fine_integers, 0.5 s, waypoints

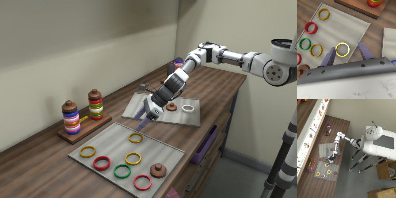R 682 332 73, 47 43 -77, 67 -75 0, 69. Base. Camera 241 943 588, 48 -74 -47, -83 -55 3
68228,33201,7305,-25680,-9765,-9192,6890,0,0,0

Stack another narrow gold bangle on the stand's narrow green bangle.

67426,35868,6789,-25618,-9869,-9169,6890,-6,7,-1
